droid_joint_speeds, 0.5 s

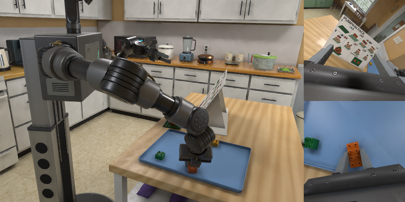R joints 92 42 -127 75 -32 36 -133, 592 -299 25, 1 56 -83, 100 -1 0, 31. L joints 6 62 32 143 -67 -21 -48, 484 394 319, 92 -28 -28, -15 -90 40, 110. Torso joints 769. Camera 477 -1080 537, -6 95 -32, 100 7 2

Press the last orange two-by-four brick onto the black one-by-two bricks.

[0.23, 0.04, 0.11, 0.32, -0.15, -0.14, 0.23, 1.00, 0.00, 0.00, 0.00, 0.00, 0.00, 0.00, 0.00, 0.00, 0.000]
